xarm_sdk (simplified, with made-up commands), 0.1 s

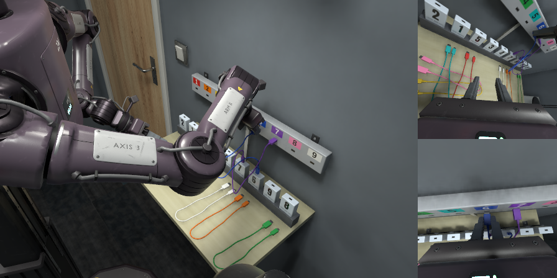R 616 114 216, 49 22 -85, 41 -91 0, 15. L 318 210 149, 76 -15 -63, 32 -76 57, 36. Base. Camera 283 -579 796, 20 75 -63, 97 -25 0
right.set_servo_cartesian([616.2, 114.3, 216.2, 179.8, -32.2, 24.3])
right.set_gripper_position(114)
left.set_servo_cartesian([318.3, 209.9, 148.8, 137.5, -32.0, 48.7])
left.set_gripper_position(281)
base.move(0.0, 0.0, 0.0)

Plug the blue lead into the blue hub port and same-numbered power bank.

right.set_servo_cartesian([621.4, 116.2, 216.4, 179.9, -32.5, 24.2])
right.set_gripper_position(2)
left.set_servo_cartesian([318.1, 210.0, 148.8, 137.5, -31.9, 48.7])
